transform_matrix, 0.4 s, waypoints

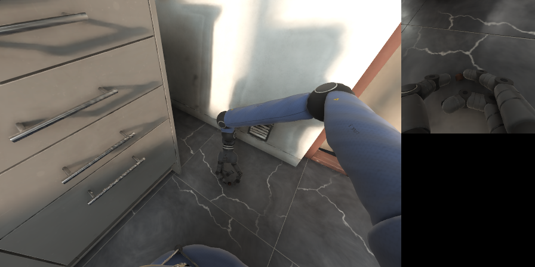R 619 -46 17, -59 -7 -80, 19 96 -22, 14, tips 0 -49 171, 15 0 169, -15 -25 119. Base. Head 10 45. Camera 134 12 866, 69 12 -71, 17 -99 0
matrix: -0.782 0.189 -0.594 0.619 0.282 0.957 -0.067 -0.046 0.556 -0.220 -0.802 0.017; gripper: 0.014; thumb: 0.000 -0.049 0.171; index: 0.015 0.000 0.169; middle: -0.015 -0.025 0.119
base: 0.000 0.000 0.000
head: 0.173 0.787

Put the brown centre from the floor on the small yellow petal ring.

matrix: -0.949 0.259 -0.179 0.620 0.265 0.964 -0.014 -0.047 0.169 -0.061 -0.984 0.025; thumb: 0.000 -0.048 0.170
head: 0.172 0.787
